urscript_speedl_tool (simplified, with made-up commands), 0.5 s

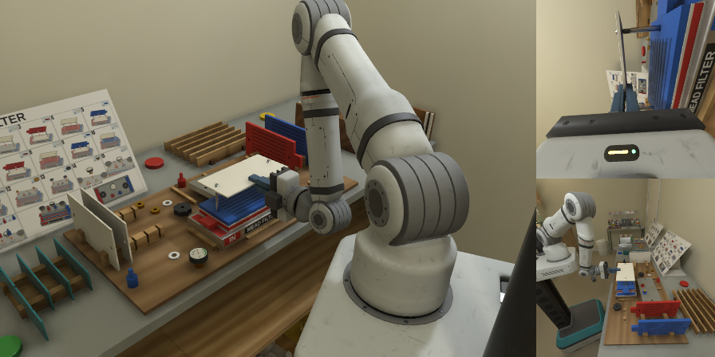R -24 561 948, -71 5 70, 4 100 -4, 3. Base. Camera 703, 1 50 86, 100 -1 0

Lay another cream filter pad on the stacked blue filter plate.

speedl(in_tool([-0.001, 0.087, 0.006, -0.17, 0.00, 0.00]), a=5)
rq_move(254)
set_base([0.000, 0.000, 0.000])
